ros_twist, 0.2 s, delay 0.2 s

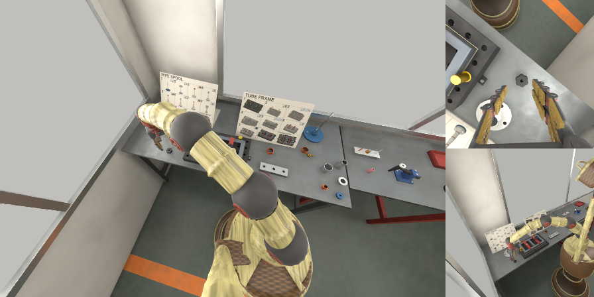R 494 585 93, -1 -2 -100, -50 87 -2, 60. Base. Camera 43 206 890, 49 3 -87, 7 -100 1

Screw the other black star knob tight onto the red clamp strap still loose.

twist: {linear: {x: -0.002, y: 0.000, z: -0.027}, angular: {x: 0.01, y: -0.02, z: 0.04}}
gripper: {position: 0.060}
cmd_vel: {linear: {x: 0.000, y: 0.000}, angular: {z: 0.00}}
